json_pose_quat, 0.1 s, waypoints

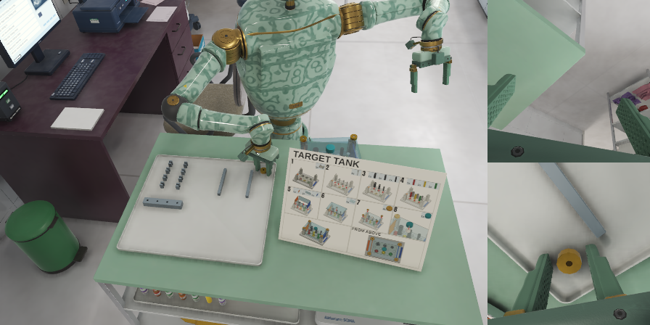R 416 -228 17, 1 1 -100, -78 -62 -1, 37. L 428 378 231, 38 0 -92, 0 100 0, 110. Base. Camera 1312 -477 1056, -67 13 -73, 28 96 -8
{"right": {"position": [0.416, -0.228, 0.017], "rotation": [0.008, -0.900, 0.435, 0.000], "gripper": 0.037}, "left": {"position": [0.428, 0.378, 0.231], "rotation": [0.196, -0.002, 0.981, -0.002], "gripper": 0.110}, "base": [0.000, 0.000, 0.000]}

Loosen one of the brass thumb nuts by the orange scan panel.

{"right": {"position": [0.414, -0.228, 0.045], "rotation": [0.008, -0.900, 0.435, -0.001]}, "left": {"rotation": [0.193, 0.001, 0.981, -0.001]}}
